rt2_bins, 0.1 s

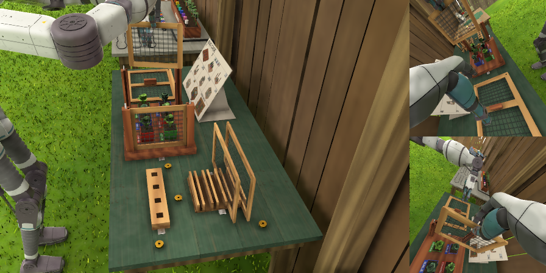R 674 75 480, 0 8 -100, 23 97 7, 3, tips 21 47 153, 33 70 154, 9 71 154. L 641 455 276, 0 0 -100, -17 99 0, 119, tips 22 14 152, 30 -130 154, 6 -130 154. Base. Camera 570 -1377 939, 18 79 -58, 98 -20 3

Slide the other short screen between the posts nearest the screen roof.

0 125 145 127 128 128 139 255 128 128 128 128 128 128 128 128 128 128 128 128 128 128 128 0 128 128 128 128 128 128 128 128 128 128 128 128
